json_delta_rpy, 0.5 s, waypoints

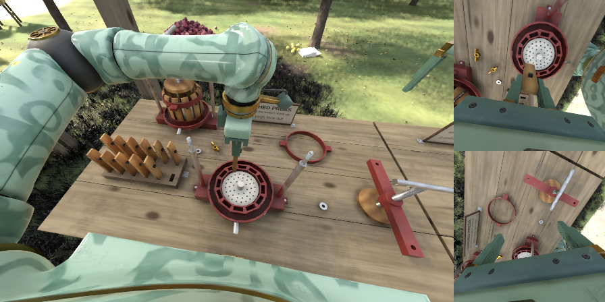R 471 -384 1172, 0 0 -100, -83 -56 0, 110. L 385 23 1050, 0 1 -100, -100 0 0, 29. Base. Head 9 54. Camera 138 11 1367, 58 9 -81, 15 -99 0

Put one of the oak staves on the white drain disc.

{"right": {"position": {"x": -0.2, "y": -0.2, "z": 0.3}, "rotation": {"roll": 0.1, "pitch": 0.0, "yaw": 0.0}}, "left": {"position": {"x": -31.2, "y": -98.1, "z": -34.8}, "rotation": {"roll": -0.5, "pitch": -0.2, "yaw": 0.0}, "grip": 0.00}, "head": {"pan": -0.1, "tilt": 0.0}}
